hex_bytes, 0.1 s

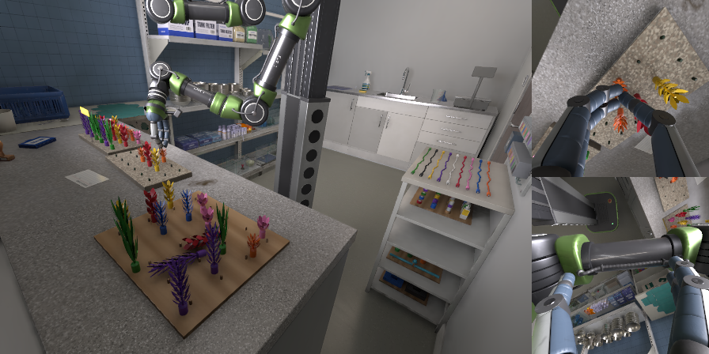R -243 -226 1255, 0 100 0, -91 0 -42, 126, tips 0 -75 146, 12 74 147, -12 74 147. L -363 318 863, 0 100 0, -8 0 -100, 0, tips 0 6 146, 12 -5 147, -12 -7 147. Base. Camera 1324, 3 45 89, 100 -6 0

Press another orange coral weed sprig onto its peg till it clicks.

8008008008008008000008008008008008008008008008008017FF81E800800800FFD8007CC7E88008327F380082B7F4800800800
